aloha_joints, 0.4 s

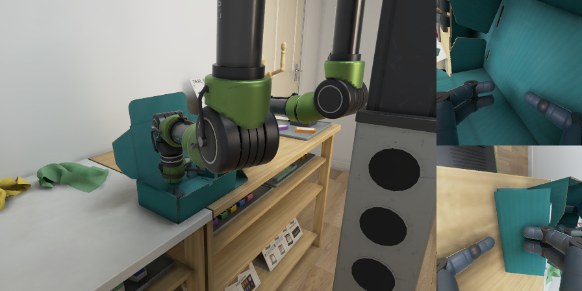R joints 14 -9 94 3 -85 -103, 386 -200 22, 2 68 -73, 2 73 68, 41, tips 0 -30 129, 12 28 130, -12 28 130. L joints -26 -5 91 1 -83 -37, 431 -16 24, 31 -60 -74, -33 66 -67, 42, tips 0 30 129, 12 -29 131, -12 -29 130. Torso joints 757. Base. Camera -161 576 436, 58 -75 -32, -79 -61 -1
[-0.452, -0.091, 1.580, 0.021, -1.457, -0.652, 0.33, 0.000, 0.030, 0.129, 0.012, -0.029, 0.131, -0.012, -0.029, 0.130, 0.251, -0.162, 1.640, 0.047, -1.488, -1.802, 0.33, 0.000, -0.030, 0.129, 0.012, 0.028, 0.130, -0.012, 0.028, 0.130, 0.757, 0.000, 0.000, 0.000]

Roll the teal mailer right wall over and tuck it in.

[-0.443, -0.095, 1.552, 0.032, -1.417, -0.668, 0.48, 0.000, 0.051, 0.134, 0.012, -0.029, 0.131, -0.012, -0.029, 0.130, 0.186, -0.165, 1.637, 0.050, -1.479, -1.737, 0.34, 0.000, -0.030, 0.130, 0.012, 0.028, 0.131, -0.012, 0.029, 0.130, 0.756, 0.000, 0.000, 0.000]
